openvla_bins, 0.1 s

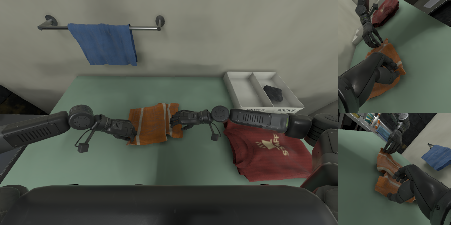R 45 78 601, -41 46 78, -90 -32 -29, 47, tips 15 16 124, 21 78 125, 4 78 125, -13 78 122, -28 80 109. L -196 127 549, 0 55 83, -100 8 -5, 0, tips 19 -45 122, 22 -61 126, 4 -55 125, -13 -51 122, -28 -53 110. Base. Head 0 54. Camera 575, 0 -55 -83

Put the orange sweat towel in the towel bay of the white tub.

127 124 126 128 131 126 134 128 128 128 128 128 128 128 128 128 128 128 128 128 128 128 128 128 128 128 128 128 0 128 128 128 128 128 128 128 128 128 128 128 128 128 128 128 128 128 128 128 128
